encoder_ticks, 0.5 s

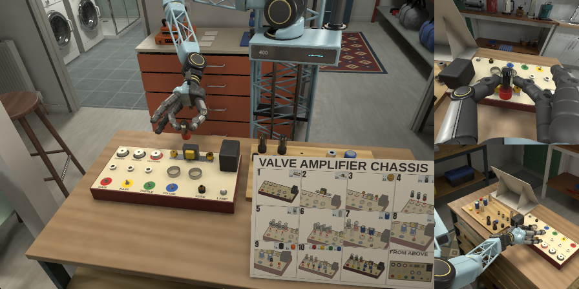R joints 99 78 61 136 -31 -23 24, 620 -236 157, 91 23 -33, 26 -96 4, 23, tips 0 -24 176, 30 97 176, 0 22 178, -30 94 176. Torso joints 557. Base. Camera 1363 160 708, -74 -29 -61, -33 94 -5
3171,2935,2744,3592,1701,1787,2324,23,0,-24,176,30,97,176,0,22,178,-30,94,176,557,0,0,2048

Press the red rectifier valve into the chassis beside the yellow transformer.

3188,3114,2756,3527,1625,1631,2298,8,0,-15,172,30,97,176,0,7,173,-30,94,176,556,0,0,2048
